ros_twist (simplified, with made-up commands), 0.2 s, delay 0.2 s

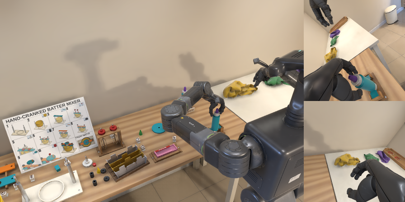R 469 -353 288, 28 17 -95, 69 -72 7, 30, tips 15 24 124, 23 69 125, 6 69 126, -10 40 66, -21 39 60. L 480 -99 161, 0 1 -100, -4 100 1, 41, tips 15 -19 124, 24 -74 126, 6 -75 125, -10 -41 62, -22 -40 56. Base. Camera -386 677 1059, 74 -33 -58, -43 -90 -4

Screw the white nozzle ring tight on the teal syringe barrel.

right_twist: {linear: {x: -0.001, y: -0.003, z: -0.001}, angular: {x: 0.00, y: 0.00, z: 0.00}}
right_gripper: {position: 0.030}
right_thumb: {thumb_x: 0.000, thumb_y: 0.000, thumb_z: 0.000}
right_index: {index_x: 0.000, index_y: 0.000, index_z: 0.000}
right_middle: {middle_x: 0.000, middle_y: 0.000, middle_z: 0.000}
right_ring: {ring_x: 0.000, ring_y: 0.000, ring_z: 0.000}
right_little: {little_x: 0.000, little_y: 0.000, little_z: 0.000}
left_twist: {linear: {x: -0.002, y: -0.006, z: 0.003}, angular: {x: 0.00, y: 0.01, z: 1.39}}
left_gripper: {position: 0.040}
left_thumb: {thumb_x: 0.000, thumb_y: 0.000, thumb_z: 0.000}
left_index: {index_x: 0.000, index_y: 0.000, index_z: 0.000}
left_middle: {middle_x: 0.000, middle_y: 0.000, middle_z: 0.000}
left_ring: {ring_x: 0.000, ring_y: -0.002, ring_z: 0.007}
left_little: {little_x: 0.000, little_y: 0.000, little_z: 0.000}
cmd_vel: {linear: {x: 0.000, y: 0.000}, angular: {z: 0.00}}
